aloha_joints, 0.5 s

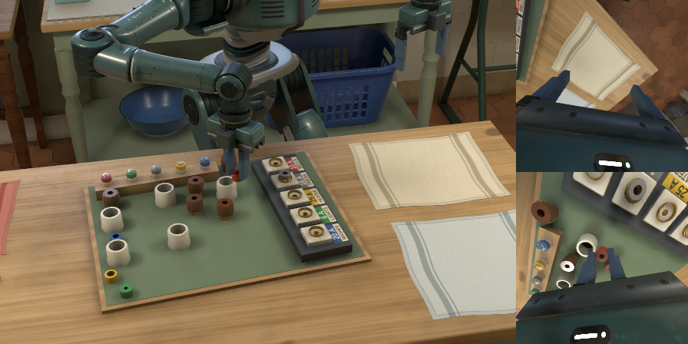R joints 82 76 -87 115 -94 87 -71, 390 -353 908, 0 0 -100, 94 34 0, 22. L joints 108 23 -91 87 -74 97 -116, 475 75 1072, 0 0 -100, 0 100 0, 110. Torso joints 373. Base. Camera 1544 -1116 1849, -67 48 -56, 59 81 -2
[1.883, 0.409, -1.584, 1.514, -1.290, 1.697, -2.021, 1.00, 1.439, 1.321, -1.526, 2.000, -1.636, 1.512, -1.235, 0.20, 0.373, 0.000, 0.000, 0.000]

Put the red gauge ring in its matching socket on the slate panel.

[1.883, 0.409, -1.584, 1.514, -1.290, 1.696, -2.020, 1.00, 1.416, 1.116, -1.504, 2.156, -1.663, 1.548, -0.878, 0.11, 0.373, 0.000, 0.000, 0.000]
